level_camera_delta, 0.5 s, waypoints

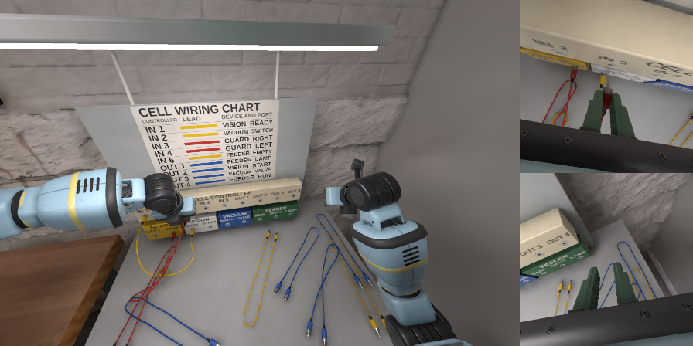R 238 392 416, 1 75 66, 100 0 -1, 21. L -260 470 404, -7 92 38, 98 -1 19, 12. Base. Head 0 34. Camera 642, 0 56 83, 100 0 0

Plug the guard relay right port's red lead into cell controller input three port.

R500500500 L490499533502500501488 B500500499
